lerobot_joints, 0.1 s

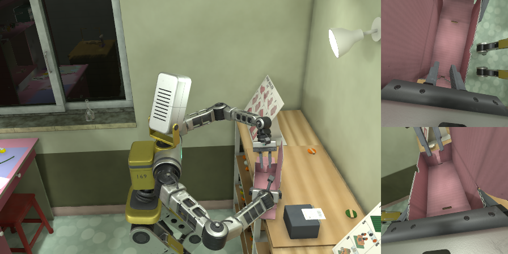R joints 76 55 -85 100 -50 38 -58, 491 -88 34, 20 86 -47, 97 -23 0, 110. L joints 96 28 -86 80 -72 76 -52, 516 40 82, 3 -43 -90, -97 21 -14, 27. Torso joints 317. Base. Camera 169 -1349 1121, -1 87 -50, 100 -2 -4
{"right_j1.pos": 76.5, "right_j2.pos": 55.3, "right_j3.pos": -85.1, "right_j4.pos": 100.1, "right_j5.pos": -49.6, "right_j6.pos": 38.1, "right_j7.pos": -58.3, "right_grip.pos": 100, "left_j1.pos": 95.7, "left_j2.pos": 28.0, "left_j3.pos": -85.6, "left_j4.pos": 80.1, "left_j5.pos": -71.9, "left_j6.pos": 76.2, "left_j7.pos": -52.3, "left_grip.pos": 25, "t1.pos": 316.6, "forward.pos": 0.0, "left.pos": 0.0, "turn_left.pos": 0.0}

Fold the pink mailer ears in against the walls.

{"right_j1.pos": 76.5, "right_j2.pos": 55.3, "right_j3.pos": -85.1, "right_j4.pos": 100.1, "right_j5.pos": -49.7, "right_j6.pos": 38.0, "right_j7.pos": -58.3, "right_grip.pos": 100, "left_j1.pos": 97.4, "left_j2.pos": 30.8, "left_j3.pos": -84.4, "left_j4.pos": 79.3, "left_j5.pos": -71.3, "left_j6.pos": 79.5, "left_j7.pos": -57.3, "left_grip.pos": 0, "t1.pos": 316.5, "forward.pos": 0.0, "left.pos": 0.0, "turn_left.pos": 0.0}
